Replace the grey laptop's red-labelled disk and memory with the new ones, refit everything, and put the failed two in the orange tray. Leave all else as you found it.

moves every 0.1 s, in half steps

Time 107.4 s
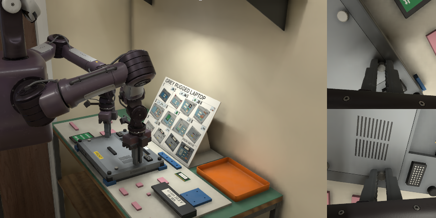C522 R476690576500600500564500576011e480577514 L440689636500600501513499599012e381594671

R500496497500456500500
R500494497501486498500
hold
R500496497500500500500
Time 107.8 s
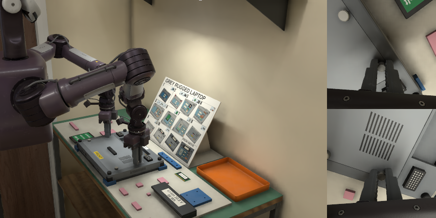C522 R476689576500600500554500584011e479576514 L440689636500600501513499599012e381594671

hold
hold
R500480497 L502478497e501482498
R501462498500504500500 L504460495500504500500e504464495
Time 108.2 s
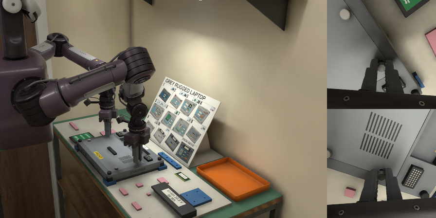C522 R477687576500600500554500584011e479575514 L441687636500600500513500599012e381592671

R506468502500510500500 L508466496500510500500e510472493
R514484505500518500500 L514482498500518500500e515486493
R523494512500526500500 L523494499500526500500e524492490
R529498514500532500500 L528498498500532500500
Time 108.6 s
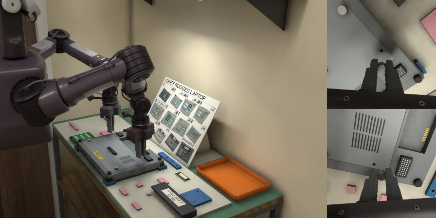C522 R481683578500600500567500574011e479573513 L445683636500600500529500596012e384588670

R529500514500536500500 L531500498500536500500
R529500514501538498500 L532498496500538500500
R529500514501536498500 L532498496500536500500
R529500514500536500500 L532498496501536498500
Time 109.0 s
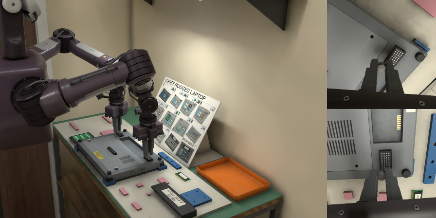C522 R488683582500600500585500553011e479576516 L452683636500600500554500584012e390587667

R529500514500536500500 L532500496501536498500
R531498515501536498500 L532500496500536500500
R531498515501536498500 L531498498500536500500
R531498515500536500500 L531498498501536498500e532490479
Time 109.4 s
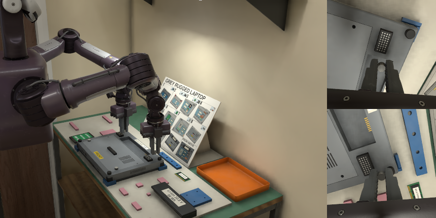C522 R494683585500600500595500531011e480580519 L459683635500600500573500568012e396586664

R529500514500538500500 L531498498501536498500
R529500514501538498500 L532498496500536500500
R529498514501536498500 L531498495500536500500
R529500514500536500500 L531500498501536498500
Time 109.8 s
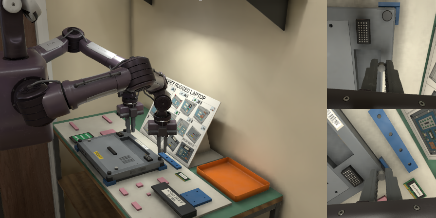C522 R502683589500600500600500499011e480583522 L467683635500600500591500542012e402584660

R531500515500536500500 L531498498501536498500
R529498514500536500500 L532498496500536500500
R528498513501534498500 L531498498500534500500
R525502513501532498500 L530500497500534500500
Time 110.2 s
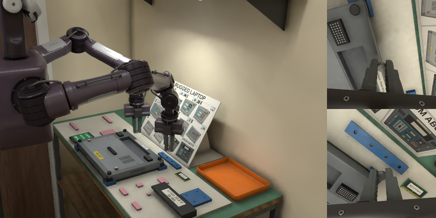C522 R508683592500600500597500475011e479587527 L473683635500600500598500520012e407584655

R520514510500526500500 L524498498500528500500
R514526505500516500500 L517498497501520498500
R506540502501508498500 L507498497501510498500
R501542498
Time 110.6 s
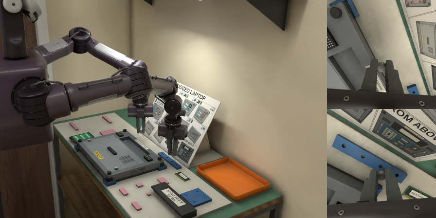C522 R511689594500600500592500462011e477593532 L478683635501600500600499504012e410583652

R497528498 L498498499500500500500
hold
R498498496500500500500
hold
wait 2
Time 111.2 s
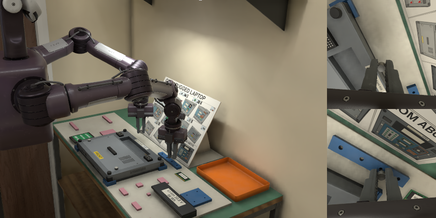C522 R511693594500600500592500462011e478595532 L478683635501600500600499504012e410583652

R498508499
R497516500
R497516500
R498514499502500501511
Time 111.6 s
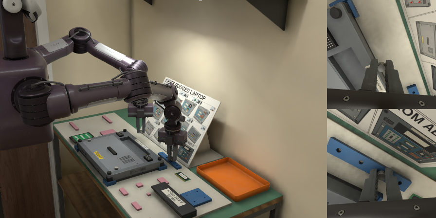C522 R511696594500600500592500462011e477597533 L478683635501600500600499504012e411583652

hold
hold
hold
hold
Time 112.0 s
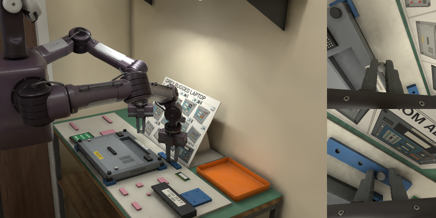C522 R511697594500600501592500462022e477598533 L478683635501600500600499504012e411583652

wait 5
R495498496
hold
hold
hold
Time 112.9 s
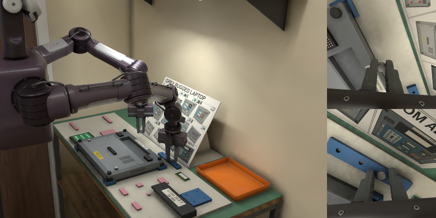C522 R511697594500600501592500462022e477597533 L478683635501600500600499504012e410583652

R497472498
R497448498
R494438495500504500500
R485446489500510500500
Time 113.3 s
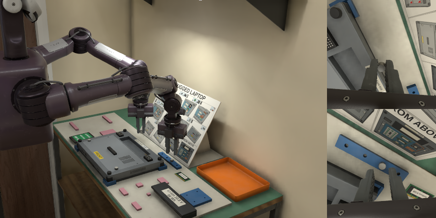C522 R510687594500600501591500460022e478592531 L478683635501600500600499504012e410583652

R475466484500520500500
R464488479499526502500 L500498497500502500500
R457496474499532502500 L505498489500508500500
R453498473500536500500 L514498481502516501500
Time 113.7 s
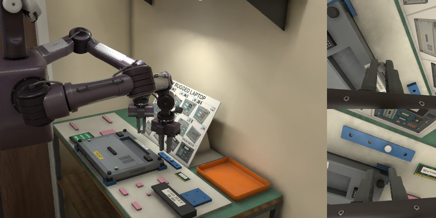C522 R503684590500600500581500441022e480589523 L479683634500600500600500500012e411583652

R451498472500538500500 L522498469502526501500
R452498470500538500500e508500471 L530498462500532500500
R453498473500536500500e504488478 L532498459500534500500
R453498473500536500500e504492478 L531498461500534500500
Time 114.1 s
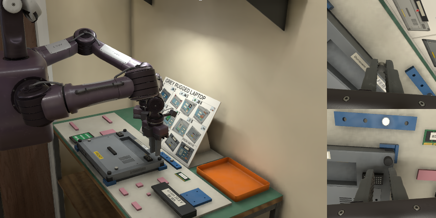C522 R494683585500600500564500423022e483588515 L484683627500600500598500479012e418583644

R451496472499538502500e504494478 L531498461500534500500
R451496472499538502500e501486481 L531498461500536497500
R453498473500538500500e501490481 L531498461500536497500
R452498475500536500500e503502482 L533496462500534500500
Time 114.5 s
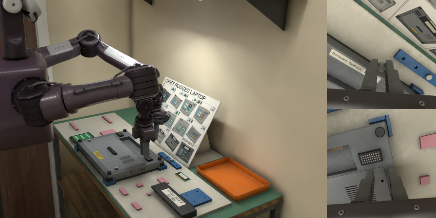C522 R482683578500600500536500407022e483586510 L493683617500600500587500451012e424583635

R452498475500536500500e504508481 L533496462500534500500
R452498475500538500500e503500482 L531498461500534500500
R451498472499538502500e499488487 L530498462500534500500
R451498472499538502500e499492487 L530498462501534498500e526528447
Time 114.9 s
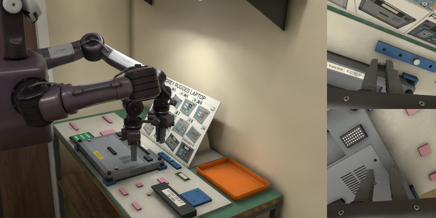C522 R472683572500600500509500400022e484585506 L500683609500600500571500430012e429584624

R452498475500538500500e502502487 L529500464501534498500e524536443
R450498477500536500500e501506488 L526502467500530500500e523534445
R452498475500536500500e500496493 L519514474500524500500e515540452
R454498474500536500500e498488496 L509528484500516500500e511546464
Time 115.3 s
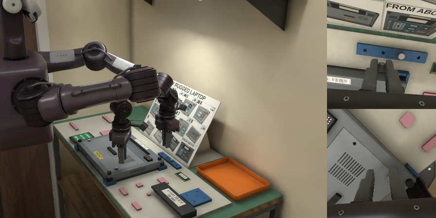C522 R462683567500600500481501402022e484585503 L506685602499600500555501416012e433591613

R462498480499530502500e497492500 L503540492
R472498487499522502500 L498542499
R482498494500512500500 L496528502
L496508502
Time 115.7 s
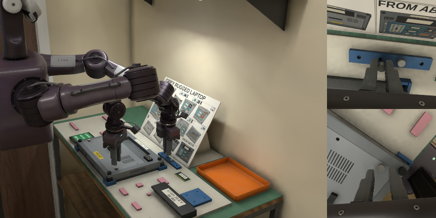C522 R457682564500600500467500406022e483584502 L507692601499600500554501416012e434598610

L494498501501502498500
hold
L494496501500500500500
hold
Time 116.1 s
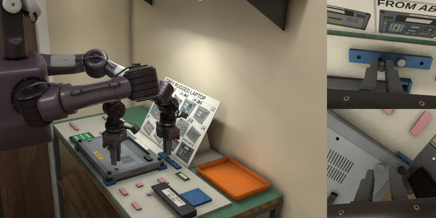C522 R457682564500600500467500405022e483584502 L507692601500600501553501415012e434598610

hold
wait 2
L493498503
R498500503 L492498504
L492498504
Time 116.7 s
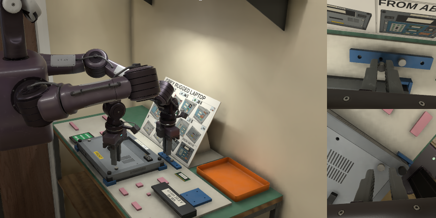C522 R457682564500600500467500405022e483584502 L506692602500600501553501415012e434598611

hold
hold
hold
L498510503
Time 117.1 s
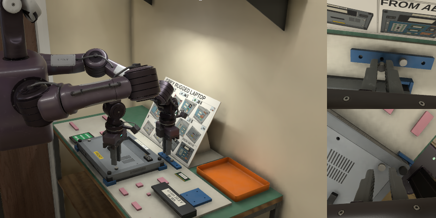C522 R457683565500600500467500405022e483584503 L506692602500600501553501415012e434597611

L499520504
L498522503
L496516502498500499511
hold
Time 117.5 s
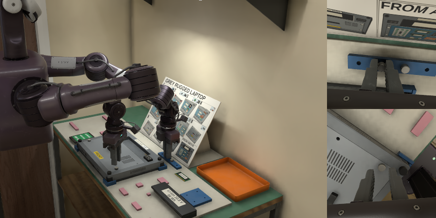C522 R457683565500600500467500405022e483584503 L507697603500600500553500415012e434601610

L494502501
hold
hold
hold
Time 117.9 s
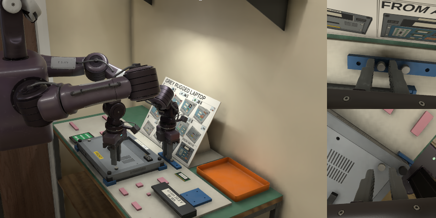C522 R457683565500600500467500405022e483584503 L507697602500600500553500415023e434601610

hold
hold
R497498500500506500500 L494472501
R497498500500514500500 L493448503
R497498500500522500500 L486440505500502500500
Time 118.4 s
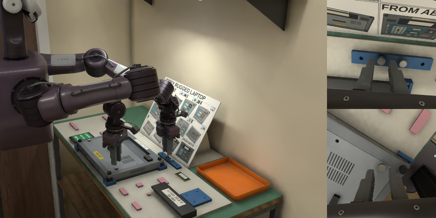C522 R457682565500600500463500407022e484584502 L507691603500600500553500415023e434597611

R497498500500528500500 L471448506500506500500
R497500500500530500500 L448466514500512500500
R497500500500528500500 L423482521500520500500
R497498500500524500500 L405492525499524502500
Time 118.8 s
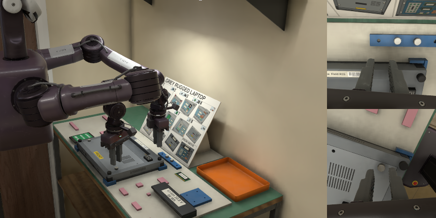C522 R457683565500600500442500419022e484586502 L494684606500600500543500410023e429587626

R497498500498518499500 L396494524499528502500
L394496524500528500500
R497498500500502500500 L391498525500528500500
L392498526499528502500
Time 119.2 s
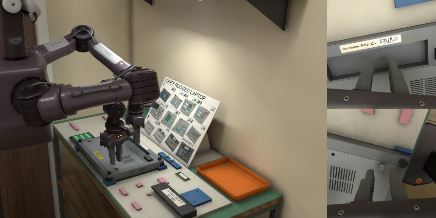C522 R457682565500600500437500422022e484586502 L471683612501600500523500403023e416580645

L392498526499530502500
L392498526500528503500e439480547
L392498526500528503500e434480544
L395496526500528500500e428484542
